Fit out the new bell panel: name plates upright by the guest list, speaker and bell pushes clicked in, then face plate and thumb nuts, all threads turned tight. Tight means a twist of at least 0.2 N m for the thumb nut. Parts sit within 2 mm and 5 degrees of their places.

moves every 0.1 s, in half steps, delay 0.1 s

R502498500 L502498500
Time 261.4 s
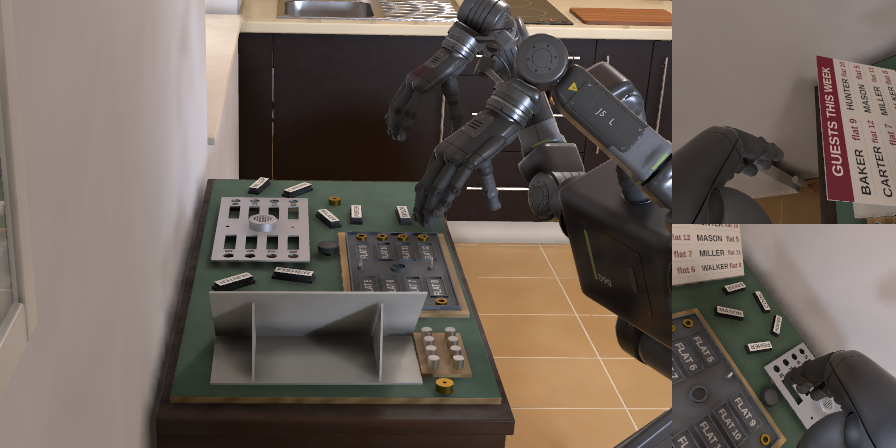C522 R542639717500600500410500455096t515488623i521606624m504606625r487607622l472604602e587619798 L543632603500600500589500545096t515512623i521394624m504394625r487393622l472396602e625628589

L502500500
R502500500
Re500490502 Le503496496
Re501482504 L502498498e505490497
R502498498e503476505 L502498500e509486496
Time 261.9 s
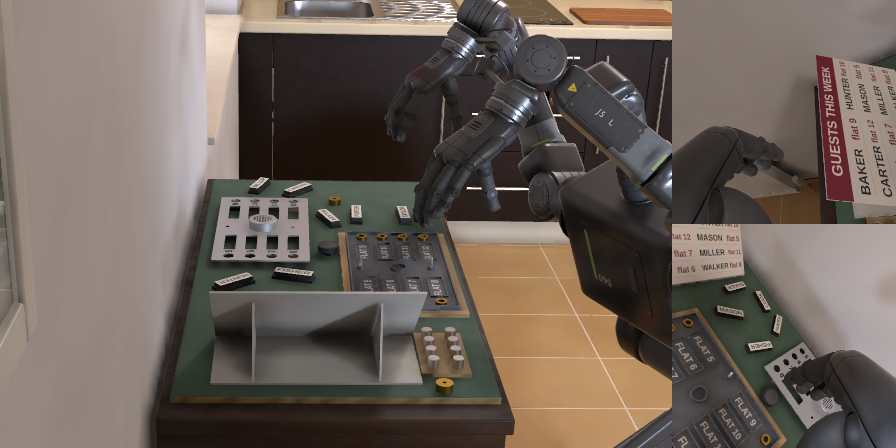C522 R542639717500600500410500455096t515488623i521606624m504606625r487607622l472604602e587619798 L543633603500600500589500545096t515512623i521394624m504394625r487393622l472396602e625628589

Re501474504 Le509486496
Re503470507 Le509484494
Re504466509 Le511480494
R502500500e504462509 L502502498e513476495
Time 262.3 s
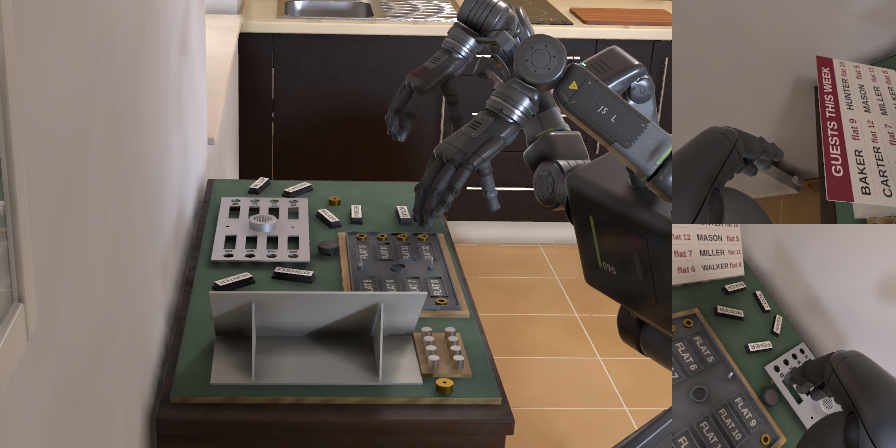C522 R542639717500600500410500455096t515488623i521606624m504606625r487607622l472604602e588613800 L543633603500600500589500545096t515512623i521394624m504394625r487393622l472396602e627625588

Re504458509 Le515474495
R502500500e505454507 Le515472495
Re505452507 Le515470497
Re503450505 Le515470499
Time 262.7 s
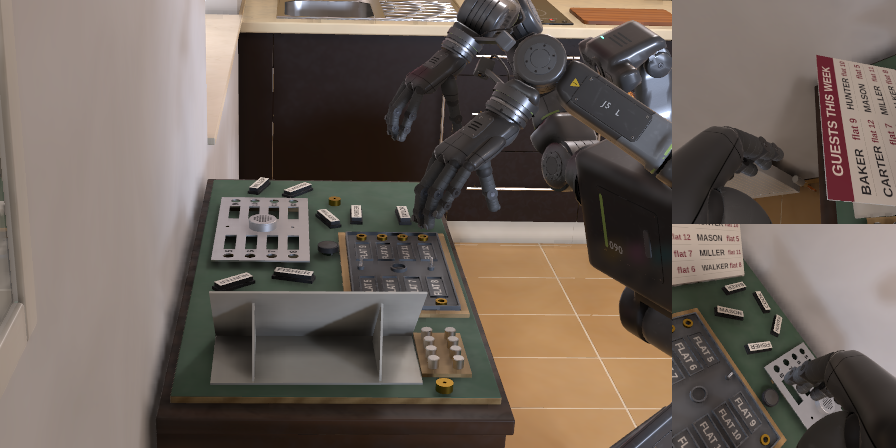C522 R542639717500600500411500455096t515488623i521606624m504606625r487607622l472604602e589605802 L543633603500600500589500545096t515512623i521394624m504394625r487393622l472396602e631620587

Re503448505 Le515470499
Re504448503 Le513468499
Re502448500 L502498500e513470499
Re502448500 Le512470501
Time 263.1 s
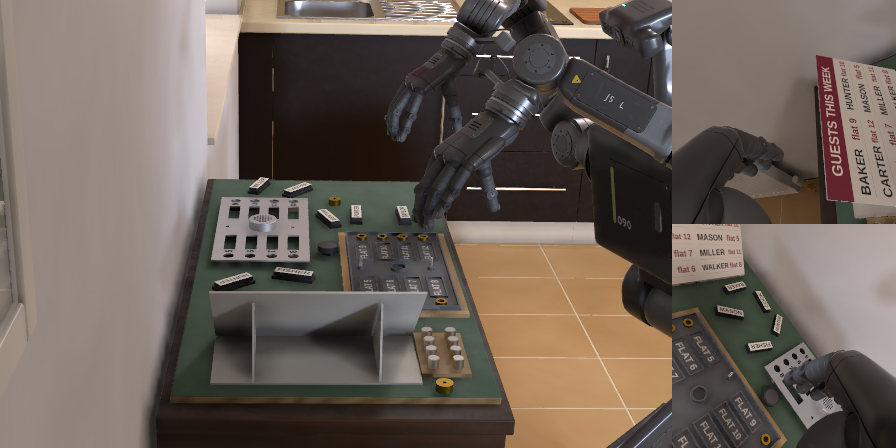C522 R542639717500600500411500455096t515488623i521606624m504606625r487607622l472604602e590595803 L543633603500600500589500545096t515512623i521394624m504394625r487393622l472396602e634613587

Re500448498 Le512468501
Re500448498 Le512468501
Re499448496 Le512468501
R504498501e499450496 Le510470500
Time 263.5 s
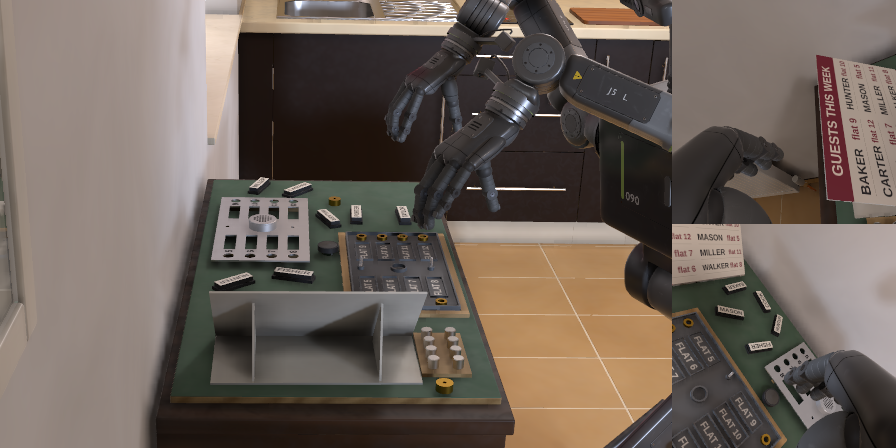C522 R542639717500600500410500455096t515488623i521606624m504606625r487607622l472604602e590585803 L543633603500600500589500545096t515512623i521394624m504394625r487393622l472396602e636607587

Re497450495 Le510470500
Re495450493 Le510470502
R502496500e494450491 L504496501e508470502
Re494450491 Le508470502
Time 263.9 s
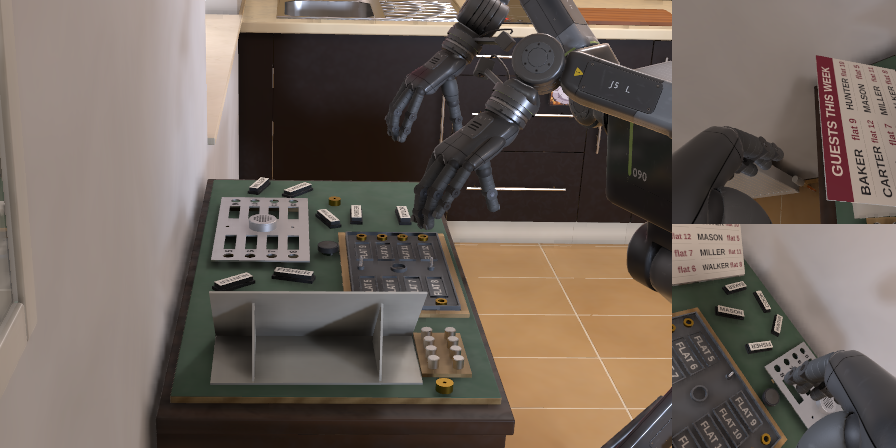C522 R542639717500600500411500455096t515488623i521606624m504606625r487607622l472604602e590575801 L543633603500600500589500545096t515512623i521394624m504394625r487393622l472396602e638601587

Re492454490 Le508470502
Re492462490 Le506476501
Re493470492 L502496500e504480501
R502496500e495478495 Le502486500
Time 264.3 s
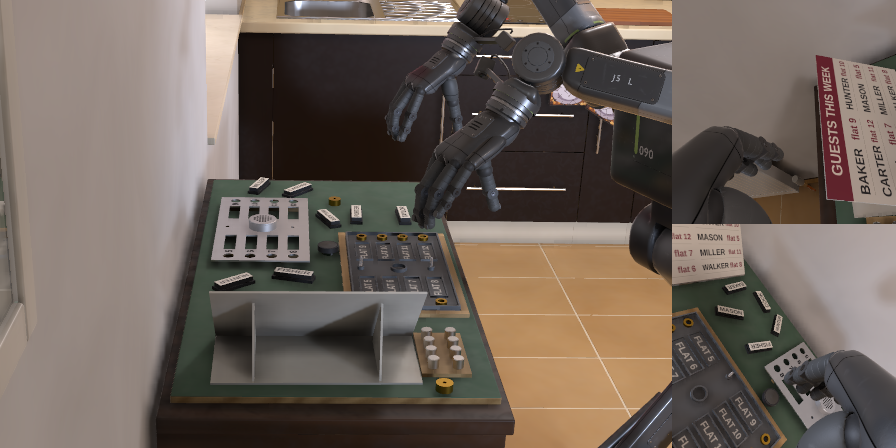C522 R542639717500600500410500455096t515488623i521606624m504606625r487607622l472604602e588566799 L543633603500600500589500545096t515512623i521394624m504394625r487393622l472396602e639595587

Re496482497 Le502488500
hold
R504496501e498490498 L502494500e502492500
hold
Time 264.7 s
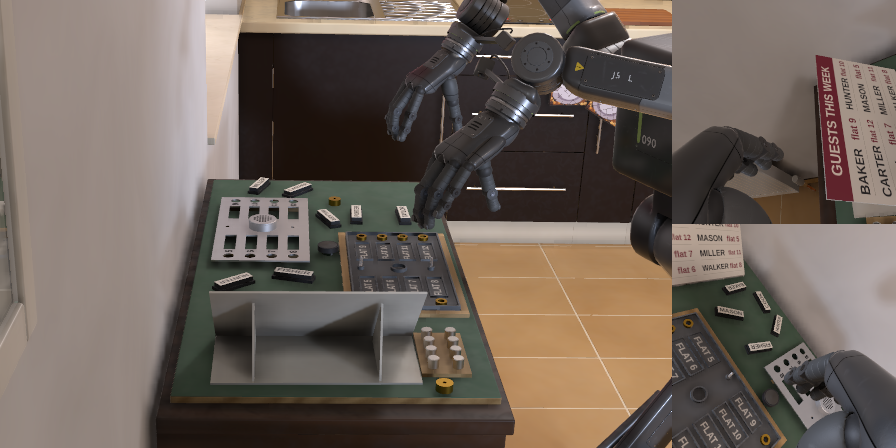C522 R542639717500600500411500455096t515488623i521606624m504606625r487607622l472604602e587562798 L543633603500600500589500545096t515512623i521394624m504394625r487393622l472396602e639593587

hold
hold
hold
hold
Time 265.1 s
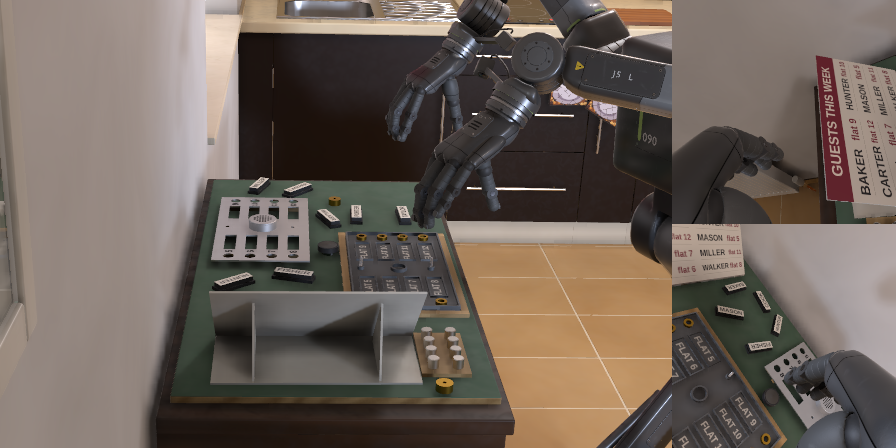C522 R542639717500600500410500455096t515488623i521606624m504606625r487607622l472604602e587562798 L543633603500600500589500545096t515512623i521394624m504394625r487393622l472396602e639592588

B501500498
B504502489
B511504474
B518506458
B523507445
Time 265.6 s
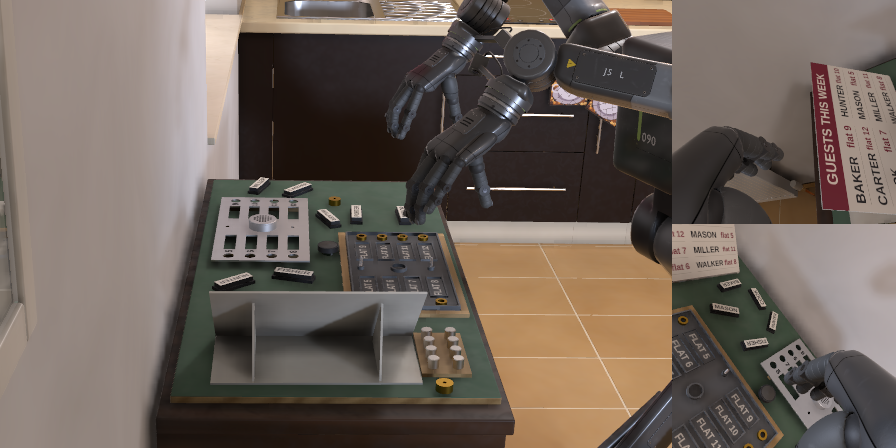C522 R542639720500600500409500459096t515488623i521606624m504606625r487607622l472604602e589562799 L539632606500600500591500542096t515512623i521394624m504394625r487393622l472396602e634592587

B527508436
L498500498 B530509430
B530509429
B528509433
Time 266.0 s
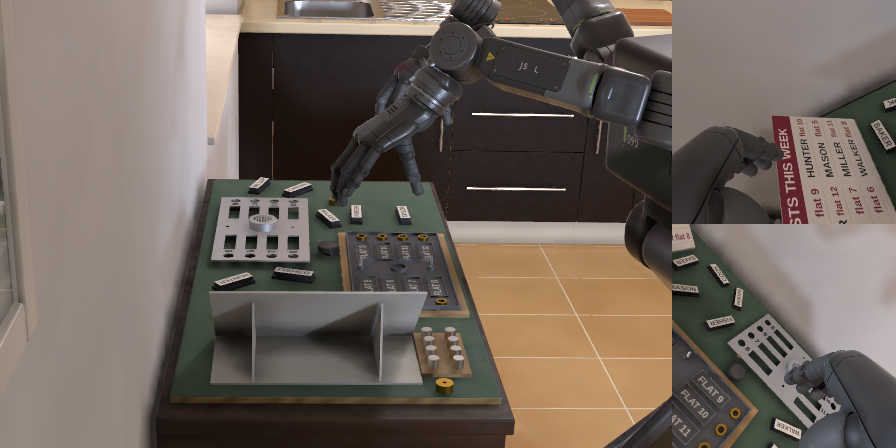C522 R537639733500600500403500476096t515488623i521606624m504606625r487607622l472604602e598562803 L513632621500600500597500524096t515512623i521394624m504394625r487393622l472396602e604592586

B525508441
B521507450
B514505464
B508502481
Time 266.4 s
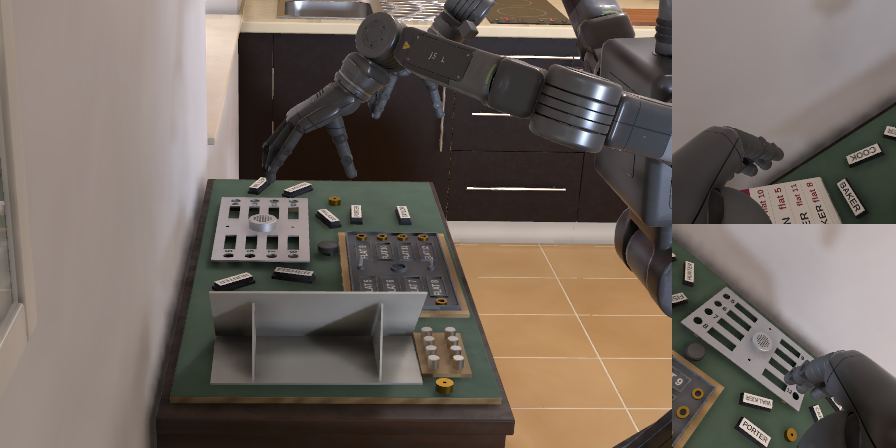C522 R534639746500600500400500494096t515488623i521606624m504606625r487607622l472604602e607562805 L491633641501600500600499507096t515512623i521394624m504394625r487393622l472396602e574592590

hold
hold
hold
hold
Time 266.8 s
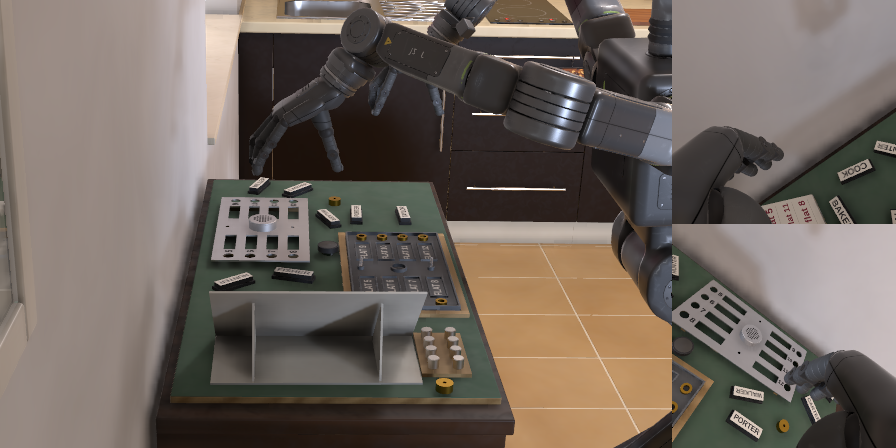C522 R535639749500600500400500497096t515488623i521606624m504606625r487607622l472604602e609562805 L488632646500600500600500503096t515512623i521394624m504394625r487393622l472396602e569592591

hold
hold
hold
hold
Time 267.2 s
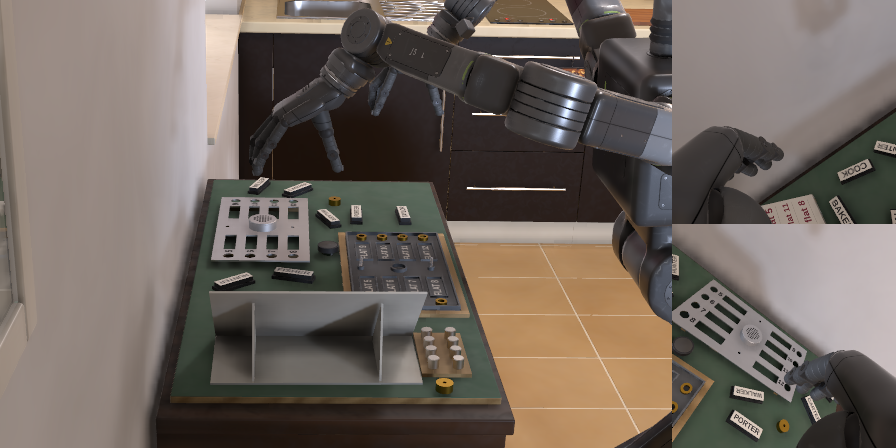C522 R534639749500600500400500497096t515488623i521606624m504606625r487607622l472604602e609562805 L487632645500600500600500503096t515512623i521394624m504394625r487393622l472396602e569592591

hold
E504508
E514532
E528565
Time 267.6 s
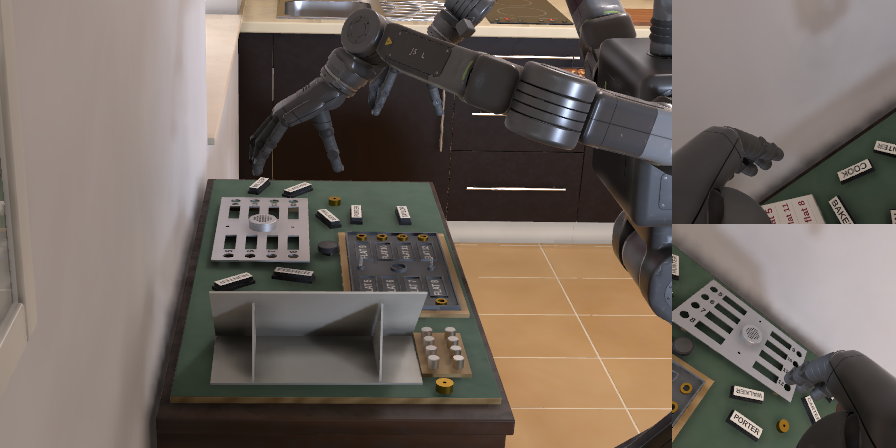C522 R535639749500600500400500497096t515488623i521606624m504606625r487607622l472604602e609562805 L487632646500600500600500503096t515512623i521394624m504394625r487393622l472396602e569592591

E541596
E548612
E547610
E537587
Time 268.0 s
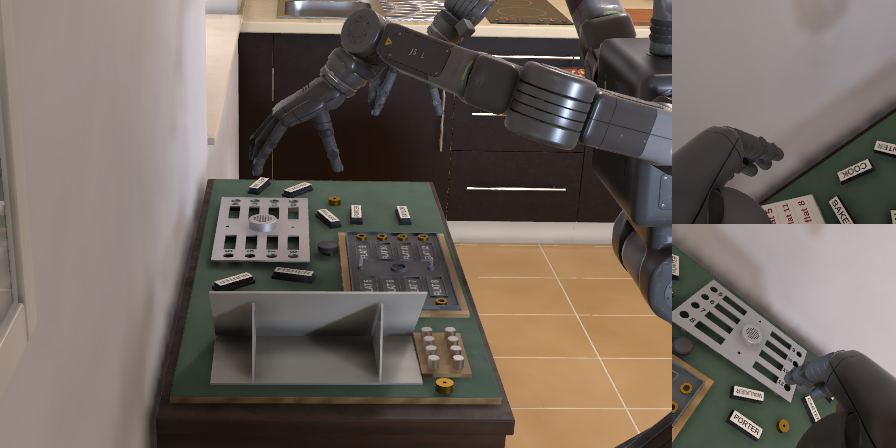C522 R534639749500600500400500497096t515488623i521606624m504606625r487607622l472604602e609562805 L487632646500600500600500503096t515512623i521394624m504394625r487393622l472396602e569592591

E523553
hold
hold
hold
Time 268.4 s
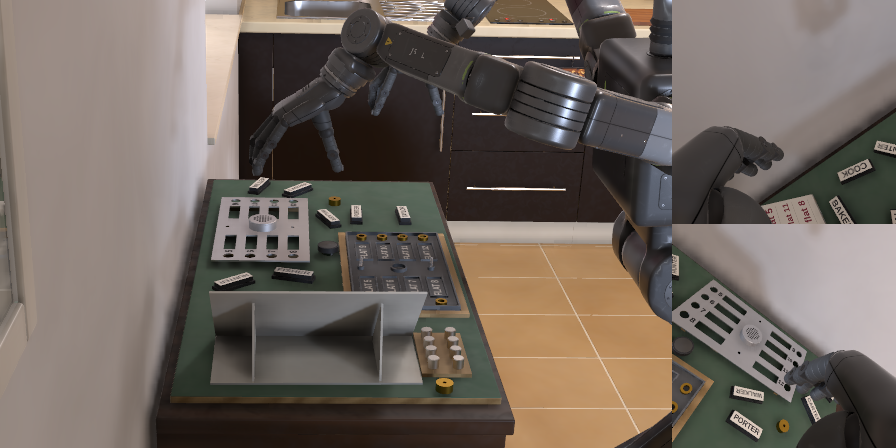C522 R534639749500600500400500497096t515488623i521606624m504606625r487607622l472604602e609562805 L487632645500600500600500503096t515512623i521394624m504394625r487393622l472396602e569592591

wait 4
Ri499500500m500490500r500497501
Ri497500500m500466493r500476499l501488505
Ri495500500m501445471r501442481l505457504
Ri495500500m502450457r502439455l507437481
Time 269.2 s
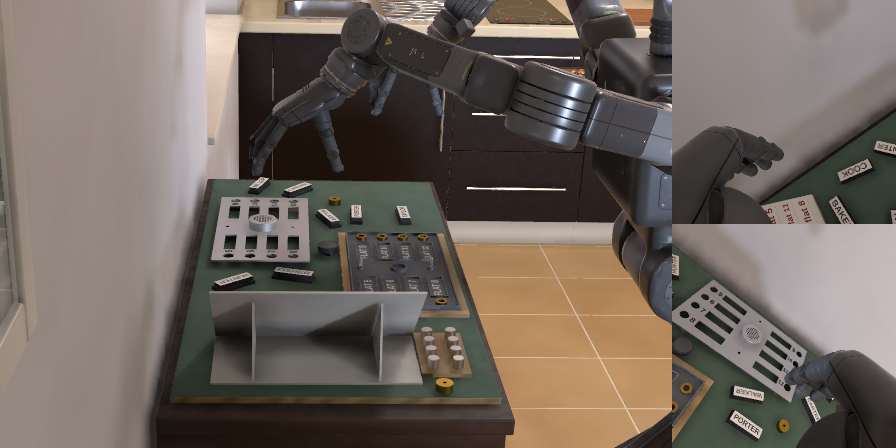C522 R534639749500600500400500497096t515488623i520606624m504594625r487600623l472602603e609562805 L487632645500600500600500503096t515512623i521394624m504394625r487393622l472396602e569592591

Rm502472461r502461450l505449456
Rm501491479l503476457
Rm501498492r501499488
Rm500500494l500501491
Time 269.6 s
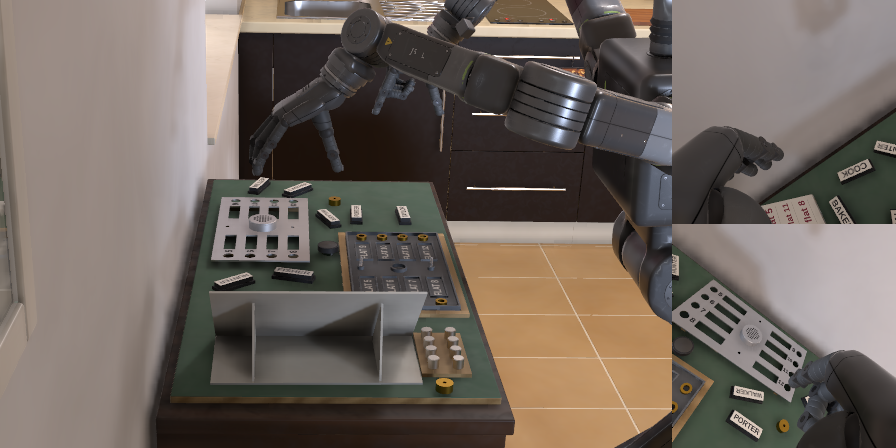C522 R535639749500600500400500497072t515488623i515605624m506544580r489540573l478537569e609562805 L487632646500600500600500503096t515512623i521394624m504394625r487393622l472396602e569592591

Rr501500498l500501497
R502498500m500500497r500500498l500501497
R498494508500502502500r500501496
R491488522498506504500
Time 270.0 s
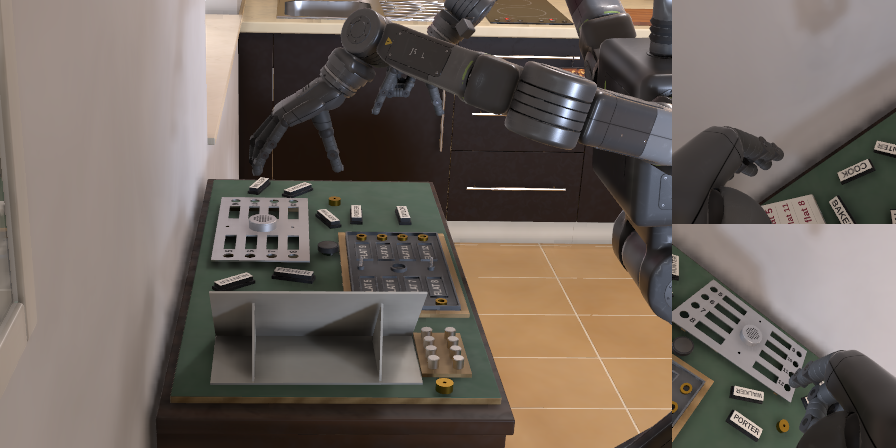C522 R534639749500600500400500497072t515488623i515605624m506544574r490540569l478539561e609562805 L487632646500600500600500503096t515512623i521394624m504394625r487393622l472396602e569592591

R482478539498510508500r500500498
R475472559495516510500
R472466577495520512500e538522530
R471466591493524514500e544530535
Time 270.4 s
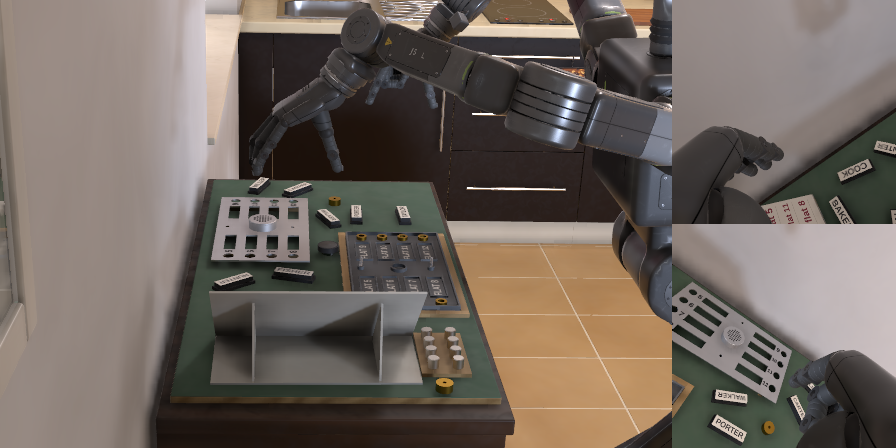C522 R531636756496600498400496503072t515488623i515605624m506544574r490540566l478539560e613564809 L487632645500600500600500503096t515512623i521394624m504394625r487393622l472396602e569592591

R470466606493526516500e548540541
R473470621491528516500
R477478631489530513500
R483494633487530511500
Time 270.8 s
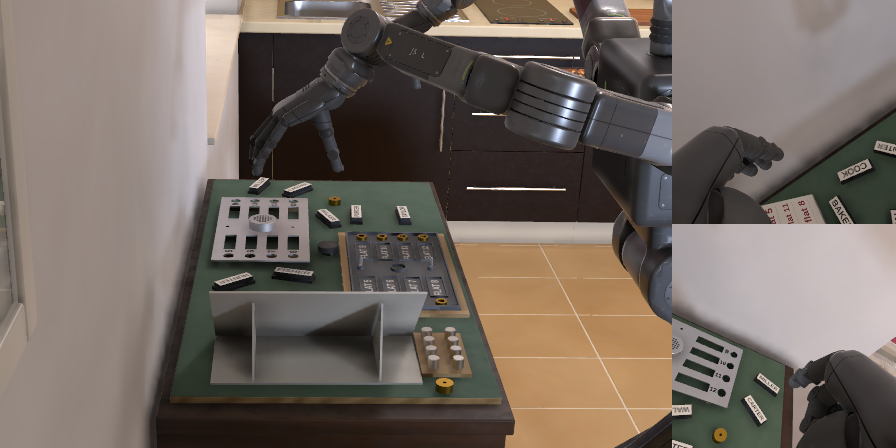C522 R525629777486599495403487521072t515488623i515605624m506544574r490540566l478539560e622572817 L487632645500600500600500503096t515512623i521394624m504394625r487393622l472396602e569592591

R485510633487530509500e534582542
R487528625488528505500e522594539
R486548611486524501500e508600535
R481566595486520499500e494608530
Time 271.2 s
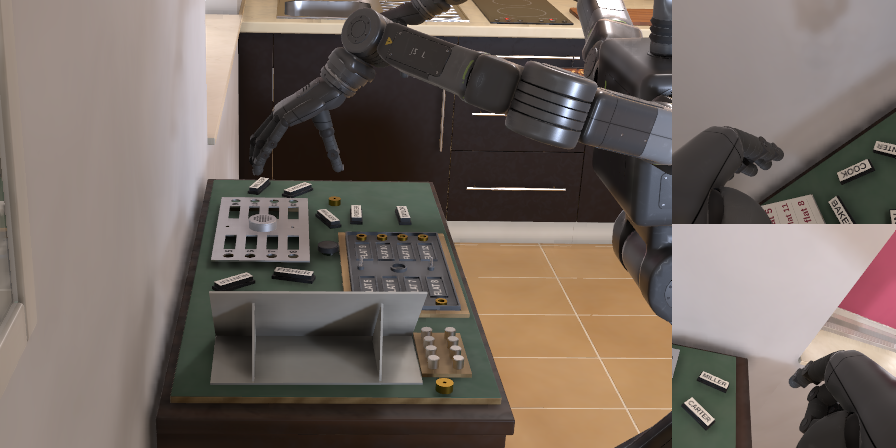C522 R522631803478597489410484541072t515488623i515605624m506544574r490540566l478539560e629589825 L488632646500600500600500503096t515512623i521394624m504394625r487393622l472396602e569592591

R474580573488516495500e481608523
R467590546488510493500e463602514
R459594522491504489500
R450590499495498490500e436586496
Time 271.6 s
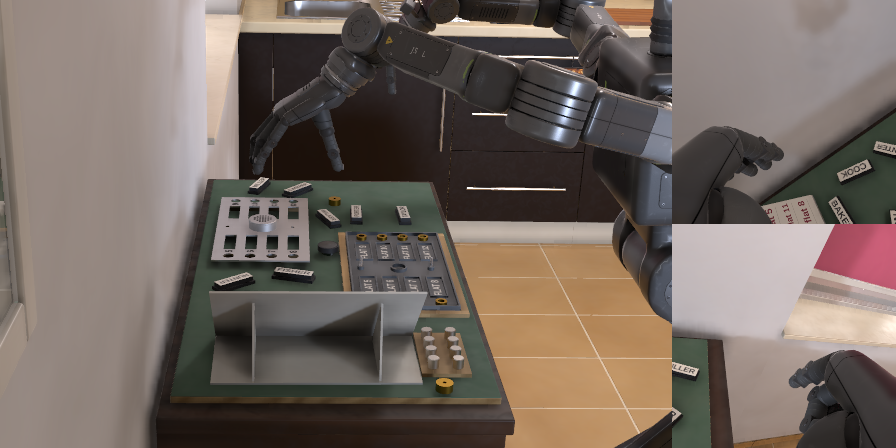C522 R517646818478596481415491552072t515488623i515605624m506544574r490540566l478539560e626610830 L488632646500600500600500503096t515512623i521394624m504394625r487393622l472396602e569592591

R443584479499494488500e427574488
R438572462503490488500e417560479
R437558450509488488500e417540475
R439546445511486491500e419530471
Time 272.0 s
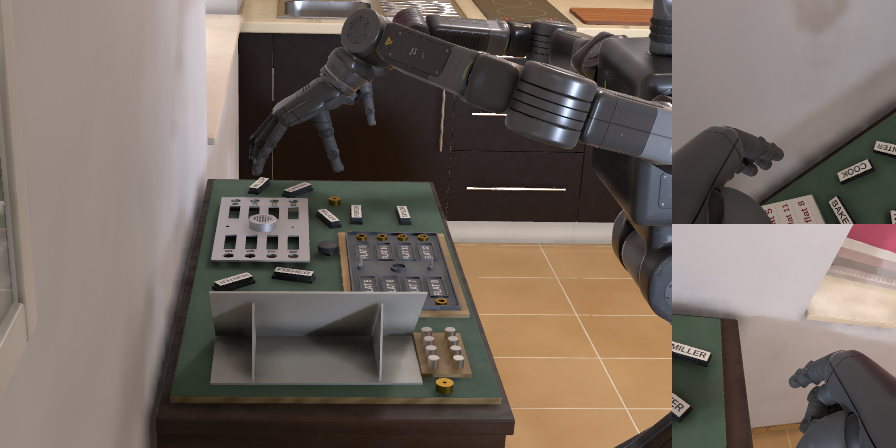C522 R506664816487597478413499549072t515488623i515605624m506544574r490540566l478539560e612625828 L487632646500600500600500503096t515512623i521394624m504394625r487393622l472396602e569592591

R441530445514484493500e418518467
R445518445514484493500e424508466
R449508449516484493500e430498466
R454500455516486495500e440490469
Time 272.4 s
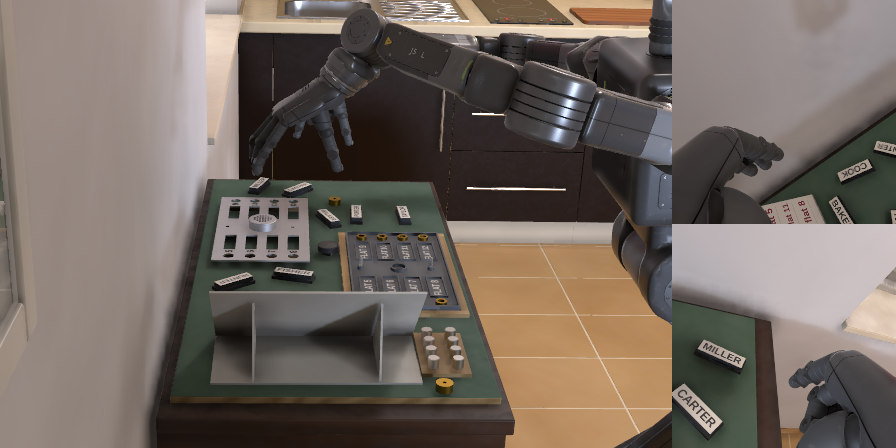C522 R494671806496599485408502539072t515488623i515605624m506544574r490540566l478539560e596629822 L487632646500600500600500503096t515512623i521394624m504394625r487393622l472396602e569592591

R462494462518488497500e448490471
R470488468516492499500e461488476
R477490475512494499500e471490480
R485490485508496500500
